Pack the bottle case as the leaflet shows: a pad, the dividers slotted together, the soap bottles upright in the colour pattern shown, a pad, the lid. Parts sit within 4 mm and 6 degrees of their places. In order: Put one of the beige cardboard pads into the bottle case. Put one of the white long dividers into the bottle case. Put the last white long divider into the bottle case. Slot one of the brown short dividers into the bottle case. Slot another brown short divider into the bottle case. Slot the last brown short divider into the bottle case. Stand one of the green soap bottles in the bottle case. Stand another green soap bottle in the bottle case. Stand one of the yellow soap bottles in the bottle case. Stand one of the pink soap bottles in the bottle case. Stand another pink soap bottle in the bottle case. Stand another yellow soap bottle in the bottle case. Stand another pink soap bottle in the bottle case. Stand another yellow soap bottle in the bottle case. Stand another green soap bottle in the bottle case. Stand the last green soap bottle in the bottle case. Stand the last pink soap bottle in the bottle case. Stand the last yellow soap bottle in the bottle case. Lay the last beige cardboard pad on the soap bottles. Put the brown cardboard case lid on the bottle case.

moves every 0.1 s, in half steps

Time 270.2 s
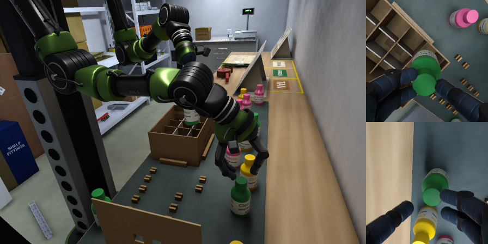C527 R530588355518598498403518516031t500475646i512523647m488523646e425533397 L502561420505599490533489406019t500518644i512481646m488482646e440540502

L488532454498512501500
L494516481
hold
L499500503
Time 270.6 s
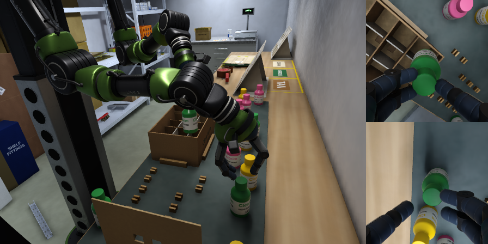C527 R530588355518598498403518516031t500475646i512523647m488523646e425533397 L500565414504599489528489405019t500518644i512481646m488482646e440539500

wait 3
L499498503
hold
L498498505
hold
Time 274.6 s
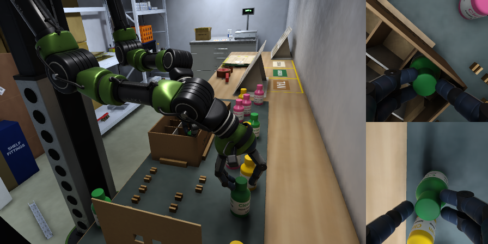C527 R530596355517599497403517516031t500476646i512523647m488523646e426532397 L501593413505600497528496404019t500518645i512481646m488482646e440539499

Rt500505500i500495500m500496500 Lt500497499i500503499m500503499
Rt500505500i500495500 Lt500501500i500499500m500499500
Rt500505500i500495500m500496501 Lt500502500i500498500m500498500
Rt500500499i500500499m500496501 Lt500503500i500497500m500497500
Rm500495500 L498500504
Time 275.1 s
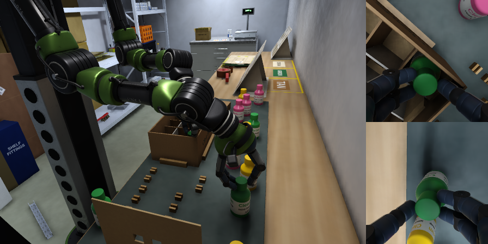C527 R530596355517599497403517516023t500479646i512520647m488519647e426532397 L501593413505600497528496404024t500521645i512479646m488480646e440539499

Rt500507497i500494498m500496498
Rt500514496i500490498m500494497
R499492503t500514496i500490498m500494497 L499494503
R497464506500496500500m500492497 L501472506
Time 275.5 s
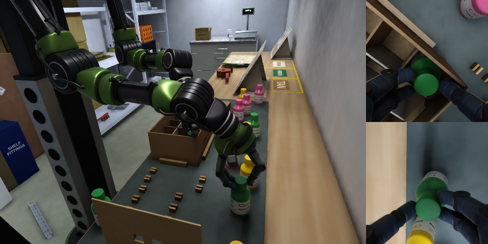C527 R530596355517599497403517516021t500481645i512520647m488519646e426532397 L501593413505600497528496404027t500522645i512478646m488479646e440539500

R495430516500492500500t500510497i500489497 L509452516500498500500
R492402546500484500500 L529448548500496500500
R486392581499478503500t500511497i500488496m500490497 L550460584500494500500t500501500m500499500
R482400614499472503500t500512495i500487495m500489496 L569476613500494500500t500502500i500499500
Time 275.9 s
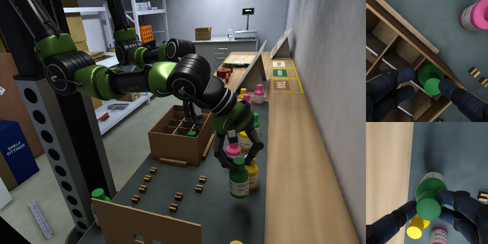C527 R529582361517599498402517508020t500482645i512520647m488519646e423534400 L506586420505600497530496405027t500522645i512478646m488479646e440540502

R478414636499468503500t500514495i500486495m500488496 L577484624501494502500m500498500
R476432649499466503500t500515494i500485495 L582490628501492502500
R477444653502464503500 L584490627501492502500m500499501
R476456656502464503500 L582494628501490502500
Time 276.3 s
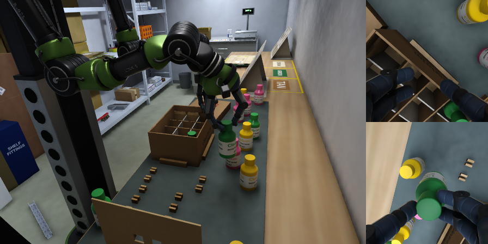C527 R525569386516599500402516489020t500482645i512519647m488518646e418537407 L520584442504600497534496406030t500524645i512477646m488477646e441541508

R474462657502464503500 L581496627503490501500
R472468661500464504500 L582496628503490501500
R472472661500464504500 L582498628504492502500
R473480663502464503500 L582498628501492502500
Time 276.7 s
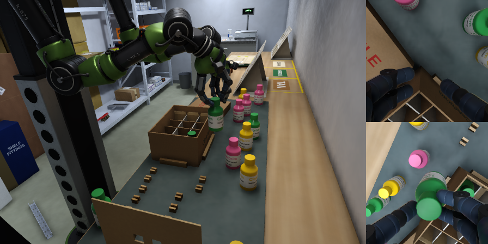C527 R521563413513599503406513468020t500482645i512520647m488519646e415539414 L535583464503600498540497408030t500524645i512477646m488477647e446540512

R474486662501464502500 L581500627501490502500
R474492657501468502500 L582500628503490501500
R475498647501470502500 L581502627503490501500
R479510625501476502500 L581502627503492501500
